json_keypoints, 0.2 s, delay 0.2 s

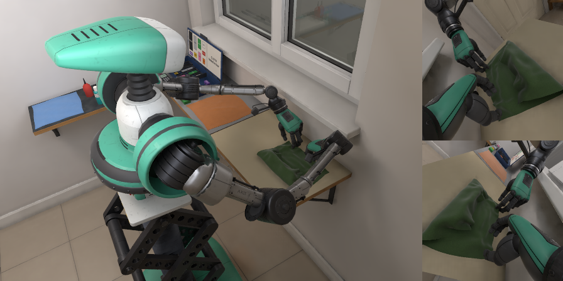R 575 -113 41, 14 0 -99, 9 100 1, 39, tips 15 20 124, 23 74 125, 6 74 125, -10 40 66, -21 39 59. L 574 44 40, 14 0 -99, -9 100 -1, 39, tips 15 -20 124, 24 -74 126, 6 -74 125, -10 -40 66, -21 -39 59. Base. Camera -101 -771 956, 29 71 -65, 88 -45 -10
{"right": {"points": [558.9, -112.8, 159.5, 572.6, -142.2, 40.3, 578.0, -83.5, 41.0], "thumb": [14.8, 20.0, 124.4], "index": [23.5, 74.2, 125.2], "middle": [6.2, 73.7, 125.2], "ring": [-9.9, 40.1, 66.0], "little": [-21.5, 39.5, 59.2]}, "left": {"points": [557.5, 44.5, 159.0, 571.2, 73.7, 39.7, 576.7, 14.9, 40.6], "thumb": [15.1, -19.7, 124.0], "index": [23.9, -73.8, 125.5], "middle": [6.3, -73.9, 125.4], "ring": [-9.9, -40.1, 66.0], "little": [-21.0, -39.2, 59.1]}, "base": [0.0, 0.0, 0.000]}

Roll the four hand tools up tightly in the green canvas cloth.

{"right": {"points": [565.6, -113.0, 155.4, 581.8, -142.6, 36.4, 587.9, -83.2, 37.4], "thumb": [14.9, 20.2, 124.4], "index": [23.5, 73.8, 125.2], "middle": [6.2, 74.1, 125.2], "ring": [-9.7, 40.5, 66.1], "little": [-21.3, 39.5, 59.2]}, "left": {"points": [565.6, 44.4, 154.5, 580.7, 74.6, 35.4, 587.0, 14.4, 36.3], "thumb": [15.2, -18.8, 124.0], "index": [23.9, -74.2, 125.5], "middle": [6.3, -74.3, 125.4], "ring": [-9.9, -40.1, 66.2], "little": [-21.4, -39.3, 58.7]}, "base": [0.0, 0.1, 0.000]}
